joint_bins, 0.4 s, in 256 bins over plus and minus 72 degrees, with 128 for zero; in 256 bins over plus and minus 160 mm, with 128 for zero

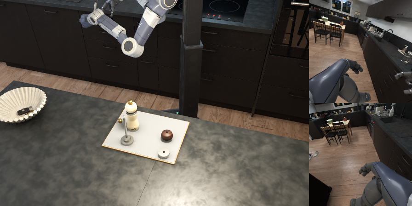R joints 68 2 -14 109 37 -81 12, 403 -390 1085, 39 53 -76, 70 -70 -13, 74, tips 15 3 124, 24 91 125, 6 91 125, -10 41 66, -22 39 60. L joints 18 43 -66 85 57 -44 46, 494 -142 1161, -25 -75 -61, -95 31 0, 63, tips 15 -8 125, 25 -85 126, 6 -87 125, -10 -39 65, -22 -40 58. Torso joints 800. Base. Camera 311 1680 2014, -8 -75 -66, -99 13 -3

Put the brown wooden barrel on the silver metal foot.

119 115 120 133 89 139 151 196 128 128 128 128 128 128 128 128 128 128 128 128 128 128 128 128 128 128 128 128 128 128 185 128 128 128 128 127 128 128 128 128 128 128 128 129 129 130 128 128 128 128
